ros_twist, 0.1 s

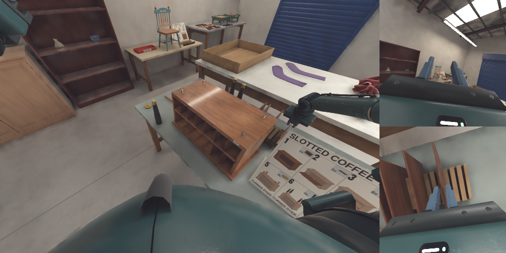R 479 -647 147, 21 -36 -91, -86 -51 0, 16. L 521 260 667, 89 -9 45, -10 -100 0, 42. Base. Head -11 47. Camera 108 -15 649, 67 -13 -73, -18 -98 0

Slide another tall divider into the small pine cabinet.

right_twist: {linear: {x: 0.002, y: 0.003, z: -0.068}, angular: {x: 0.01, y: 0.02, z: -0.02}}
right_gripper: {position: 0.016}
left_twist: {linear: {x: 0.000, y: 0.000, z: 0.000}, angular: {x: 0.00, y: 0.00, z: 0.00}}
left_gripper: {position: 0.042}
cmd_vel: {linear: {x: 0.000, y: 0.000}, angular: {z: 0.00}}
head: {pan: 0.00, tilt: 0.00}
